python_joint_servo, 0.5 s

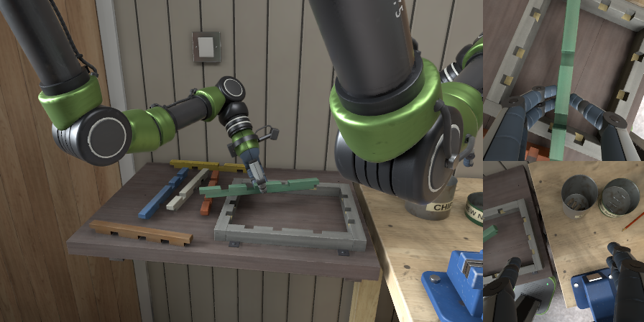R joints 6 29 82 47 -112 71, 664 -186 213, 29 14 -95, 41 -91 -1, 126, tips 0 -75 146, 12 74 147, -12 74 147. L joints 3 10 87 43 -108 52, 547 141 77, 27 -20 -94, -62 -78 -1, 13, tips 0 15 144, 12 -16 145, -12 -15 146. Torso joints 762. Base. Camera -79 -365 464, 69 63 -37, 67 -74 -1
right.servo_j([0.109, 0.510, 1.434, 0.827, -1.951, 1.244])
right.gripper.move(0.126)
right.move_thumb(0.000, -0.075, 0.146)
right.move_index(0.012, 0.074, 0.147)
right.move_middle(-0.012, 0.074, 0.147)
left.servo_j([0.045, 0.177, 1.526, 0.749, -1.887, 0.902])
left.gripper.move(0.013)
left.move_thumb(0.000, 0.015, 0.144)
left.move_index(0.012, -0.016, 0.145)
left.move_middle(-0.012, -0.015, 0.146)
torso.move(0.762)
base.move(0.000, 0.000, 0.000)

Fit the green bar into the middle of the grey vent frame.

right.servo_j([0.110, 0.508, 1.438, 0.828, -1.952, 1.245])
left.servo_j([-0.088, 0.361, 1.210, 0.709, -1.882, 0.719])
left.gripper.move(0.000)
left.move_thumb(0.000, -0.004, 0.135)
left.move_index(0.012, 0.000, 0.138)
left.move_middle(-0.012, 0.005, 0.137)
